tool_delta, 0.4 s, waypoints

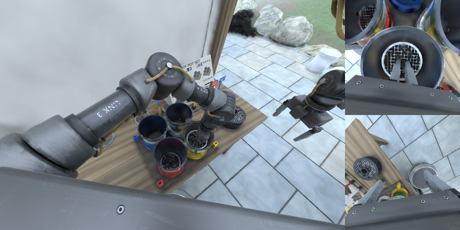R 464 434 274, 0 100 0, 20 0 -98, 110. L 134 607 308, -15 99 5, 34 1 94, 13. Base. Camera 750, 0 80 60, 100 0 0

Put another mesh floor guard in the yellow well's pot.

R500500500 L487500579499500500487 B500500500
